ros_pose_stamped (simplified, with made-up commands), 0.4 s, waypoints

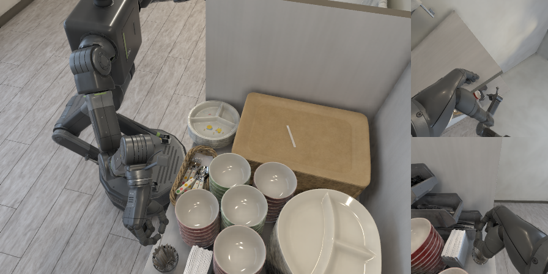R 348 -695 243, 55 -30 -78, -38 -92 8, 0, tips 17 36 107, 19 52 108, 6 43 71, -10 40 63, -22 39 57. L 344 53 443, -38 -92 6, -93 37 -4, 96, tips 15 12 123, 21 -106 124, 4 -106 125, -13 -107 122, -28 -104 102. Camera 492 -954 983, -8 61 -78, 99 13 0
right_pose: {position: {x: 0.3478, y: -0.6954, z: 0.2427}, orientation: {x: 0.929, y: -0.168, z: 0.314, w: 0.102}}
right_gripper: {position: 0.0000}
right_thumb: {thumb_x: 0.0174, thumb_y: 0.0360, thumb_z: 0.1066}
right_index: {index_x: 0.0191, index_y: 0.0520, index_z: 0.1080}
right_middle: {middle_x: 0.0064, middle_y: 0.0433, middle_z: 0.0711}
right_ring: {ring_x: -0.0098, ring_y: 0.0404, ring_z: 0.0628}
right_little: {little_x: -0.0217, little_y: 0.0392, little_z: 0.0571}
left_pose: {position: {x: 0.3436, y: 0.0528, z: 0.4429}, orientation: {x: 0.372, y: -0.574, z: 0.418, w: 0.598}}
left_gripper: {position: 0.0960}
left_thumb: {thumb_x: 0.0150, thumb_y: 0.0119, thumb_z: 0.1231}
left_index: {index_x: 0.0211, index_y: -0.1056, index_z: 0.1242}
left_middle: {middle_x: 0.0040, middle_y: -0.1062, middle_z: 0.1253}
left_ring: {ring_x: -0.0126, ring_y: -0.1069, ring_z: 0.1215}
left_little: {little_x: -0.0282, little_y: -0.1044, little_z: 0.1022}

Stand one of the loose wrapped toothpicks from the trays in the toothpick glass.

right_pose: {position: {x: 0.3443, y: -0.7062, z: 0.1532}, orientation: {x: 0.897, y: -0.239, z: 0.362, w: 0.085}}
right_gripper: {position: 0.0005}
right_thumb: {thumb_x: 0.0182, thumb_y: 0.0385, thumb_z: 0.1057}
right_index: {index_x: 0.0194, index_y: 0.0503, index_z: 0.1073}
right_middle: {middle_x: 0.0062, middle_y: 0.0434, middle_z: 0.0706}
right_ring: {ring_x: -0.0099, ring_y: 0.0405, ring_z: 0.0626}
right_little: {little_x: -0.0210, little_y: 0.0392, little_z: 0.0575}
left_pose: {position: {x: 0.3436, y: 0.0529, z: 0.4428}, orientation: {x: 0.371, y: -0.574, z: 0.418, w: 0.598}}
